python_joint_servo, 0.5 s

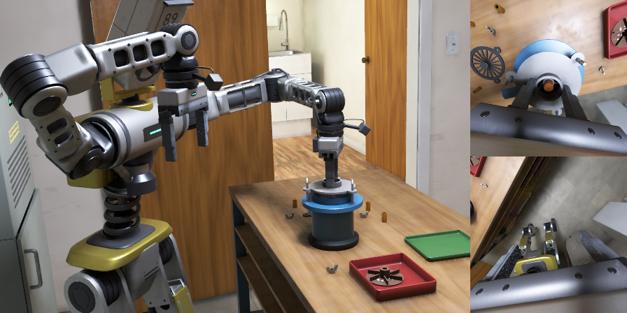R joints 144 48 -104 119 -47 97 -111, 296 -171 1224, 0 0 -100, 0 -100 0, 110. L joints 102 60 -101 103 -84 88 52, 439 287 1031, 0 0 -100, 16 -99 0, 49. Torso joints 461. Base. Camera 910 -1142 1497, -45 86 -25, 89 45 -6
right.servo_j([2.510, 0.840, -1.820, 2.074, -0.812, 1.693, -1.939])
right.gripper.move(0.110)
left.servo_j([1.785, 1.040, -1.762, 1.803, -1.468, 1.541, 0.909])
left.gripper.move(0.049)
torso.move(0.461)
base.move(0.000, 0.000, 0.000)

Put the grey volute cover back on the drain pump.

left.servo_j([1.757, 1.041, -1.771, 1.805, -1.489, 1.512, 0.911])
left.gripper.move(0.066)
